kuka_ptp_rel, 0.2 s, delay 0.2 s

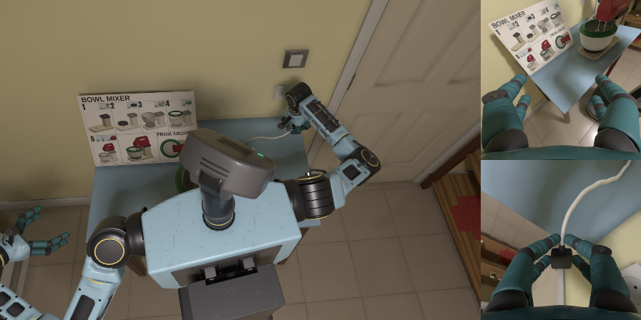R joints 31 57 -32 97 53 -96 -6, 478 -389 159, 7 -14 -99, 87 48 -1, 3, tips 19 -7 132, 19 12 132, -19 25 131, -19 -22 131. L joints -49 27 72 108 117 -98 3, 233 464 274, 57 -65 -51, -79 -60 -13, 100, tips 19 58 131, 19 -58 131, -19 -58 131, -19 58 131. Torso joints 838. Base. Camera -193 43 1244, 46 -15 -87, -25 -97 4

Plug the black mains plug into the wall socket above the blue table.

R: PTP_REL {A1 2.21, A2 -0.81, A3 -1.16, A4 -2.26, A5 0.57, A6 0.78, A7 -8.91}
R: GRIP(0.0)
